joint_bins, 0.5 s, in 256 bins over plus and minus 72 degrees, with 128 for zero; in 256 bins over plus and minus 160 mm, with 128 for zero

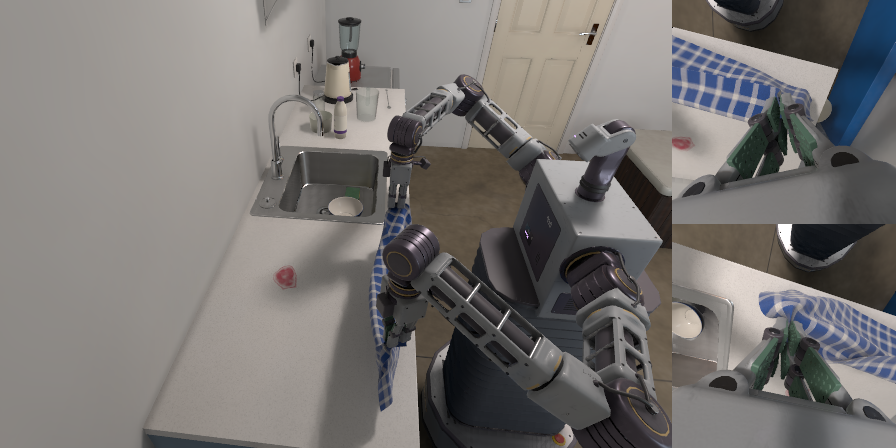R joints 124 36 -102 103 -62 92 -116, 500 -93 1119, 1 0 -100, 0 100 0, 4. L joints 117 71 -91 102 -76 111 -117, 501 404 1145, 1 0 -100, -49 87 0, 4. Torso joints 282. Camera 566 908 1844, 9 -77 -64, -99 -11 0

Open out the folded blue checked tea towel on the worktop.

135 136 133 145 135 130 139 14 132 143 131 147 134 134 134 0 128
